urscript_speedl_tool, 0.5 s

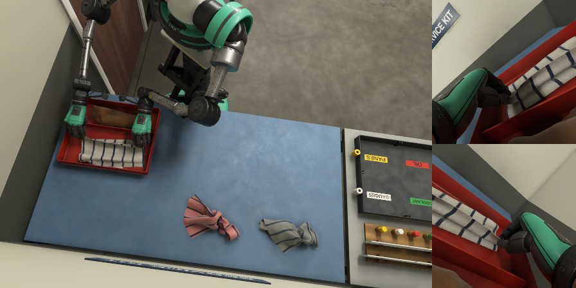R -503 1216 487, -7 87 -50, -10 -50 -86, 0, tips 17 40 125, 19 52 126, 4 48 125, -13 47 122, -28 49 109. L -259 1220 460, -7 86 -51, 10 51 85, 0, tips 15 -44 125, 23 -50 125, 4 -51 128, -12 -47 121, -27 -49 109. Base. Camera 2083, 6 93 36, 100 -7 0

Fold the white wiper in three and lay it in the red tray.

speedl(in_tool([0.000, -0.030, 0.002, 0.01, 0.01, 0.01]), a=5) # right
rq_move(255) # right
set_thumb([0.000, 0.000, 0.000]) # right
set_index([0.000, 0.000, 0.000]) # right
set_middle([0.000, 0.000, 0.000]) # right
set_ring([0.000, 0.000, 0.000]) # right
set_little([0.000, 0.000, 0.000]) # right
speedl(in_tool([0.001, 0.028, -0.002, 0.00, 0.00, 0.00]), a=5) # left
rq_move(255) # left
set_thumb([0.000, 0.000, 0.000]) # left
set_index([0.000, 0.000, 0.000]) # left
set_middle([0.000, 0.000, 0.000]) # left
set_ring([0.000, 0.000, 0.000]) # left
set_little([0.000, 0.000, 0.000]) # left
set_base([0.000, 0.000, 0.000])
